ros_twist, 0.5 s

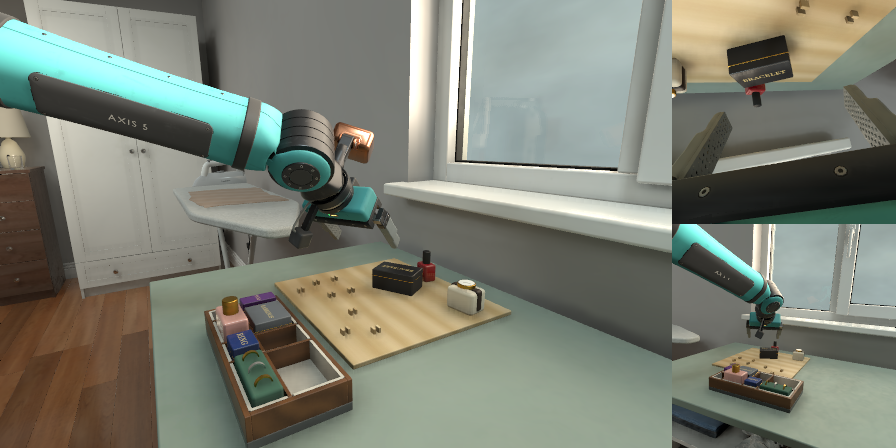R 887 140 130, 54 49 -68, -67 74 0, 106. Camera 685 -451 297, 24 94 -23, 97 -26 -3

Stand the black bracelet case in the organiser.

twist: {linear: {x: 0.115, y: 0.050, z: -0.092}, angular: {x: 0.00, y: 0.00, z: 0.00}}
gripper: {position: 0.106}
